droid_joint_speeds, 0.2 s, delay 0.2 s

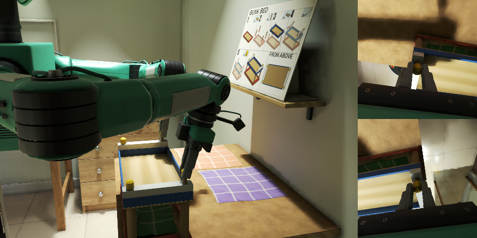R joints 96 62 -96 105 -77 100 44, 508 -360 210, -26 0 -96, 0 -100 0, 18. L joints 84 12 -81 95 93 -100 83, 506 -47 209, -14 0 -99, 0 -100 0, 18. Torso joints 624. Base. Camera 346 -995 518, 21 94 -26, 98 -22 0

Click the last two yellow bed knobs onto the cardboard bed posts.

[0.14, -0.01, -0.19, 0.00, 0.04, -0.08, -0.02, 1.00, -0.01, 0.00, -0.01, -0.01, -0.02, 0.01, -0.01, 1.00, -0.007, 0.000, 0.000, 0.00]
